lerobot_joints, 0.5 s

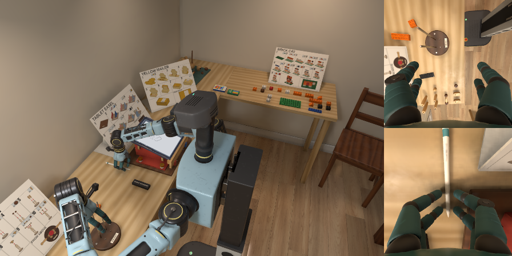R joints 69 21 -85 46 77 -74 116, 596 -207 17, 0 0 -100, 0 -100 0, 20, tips 19 -18 131, 19 18 131, -19 18 130, -19 -18 131. L joints 91 76 -74 119 106 -98 42, 392 272 292, -1 -17 -98, -100 7 0, 107, tips 19 61 131, 19 -61 131, -19 -61 131, -19 62 131. Torso joints 711. Base. Camera -146 686 1212, 26 -73 -64, -94 -35 1
{"right_j1.pos": 68.8, "right_j2.pos": 21.0, "right_j3.pos": -84.9, "right_j4.pos": 45.8, "right_j5.pos": 77.2, "right_j6.pos": -74.4, "right_j7.pos": 115.8, "right_grip.pos": 18, "right_thumb_x.pos": 18.5, "right_thumb_y.pos": -18.0, "right_thumb_z.pos": 130.6, "right_index_x.pos": 18.6, "right_index_y.pos": 17.7, "right_index_z.pos": 130.7, "right_middle_x.pos": -18.6, "right_middle_y.pos": 17.6, "right_middle_z.pos": 130.5, "right_ring_x.pos": -18.6, "right_ring_y.pos": -17.7, "right_ring_z.pos": 130.7, "left_j1.pos": 91.1, "left_j2.pos": 76.0, "left_j3.pos": -74.1, "left_j4.pos": 119.4, "left_j5.pos": 106.2, "left_j6.pos": -97.8, "left_j7.pos": 42.2, "left_grip.pos": 95, "left_thumb_x.pos": 18.6, "left_thumb_y.pos": 61.5, "left_thumb_z.pos": 130.8, "left_index_x.pos": 18.6, "left_index_y.pos": -61.4, "left_index_z.pos": 130.8, "left_middle_x.pos": -18.6, "left_middle_y.pos": -61.2, "left_middle_z.pos": 130.8, "left_ring_x.pos": -18.6, "left_ring_y.pos": 61.8, "left_ring_z.pos": 131.0, "t1.pos": 711.3, "forward.pos": 0.0, "left.pos": 0.0, "turn_left.pos": 0.0}

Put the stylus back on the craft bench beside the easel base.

{"right_j1.pos": 70.9, "right_j2.pos": 23.6, "right_j3.pos": -84.1, "right_j4.pos": 51.0, "right_j5.pos": 77.3, "right_j6.pos": -77.5, "right_j7.pos": 118.0, "right_grip.pos": 18, "right_thumb_x.pos": 18.5, "right_thumb_y.pos": -18.0, "right_thumb_z.pos": 130.6, "right_index_x.pos": 18.6, "right_index_y.pos": 17.5, "right_index_z.pos": 130.8, "right_middle_x.pos": -18.6, "right_middle_y.pos": 18.2, "right_middle_z.pos": 130.5, "right_ring_x.pos": -18.6, "right_ring_y.pos": -17.7, "right_ring_z.pos": 130.3, "left_j1.pos": 91.1, "left_j2.pos": 76.0, "left_j3.pos": -74.1, "left_j4.pos": 119.5, "left_j5.pos": 106.3, "left_j6.pos": -97.8, "left_j7.pos": 42.2, "left_grip.pos": 96, "left_thumb_x.pos": 18.3, "left_thumb_y.pos": 61.5, "left_thumb_z.pos": 130.6, "left_index_x.pos": 18.6, "left_index_y.pos": -61.4, "left_index_z.pos": 130.7, "left_middle_x.pos": -18.6, "left_middle_y.pos": -61.2, "left_middle_z.pos": 130.9, "left_ring_x.pos": -18.6, "left_ring_y.pos": 62.0, "left_ring_z.pos": 131.0, "t1.pos": 711.4, "forward.pos": -0.1, "left.pos": 0.0, "turn_left.pos": 0.0}
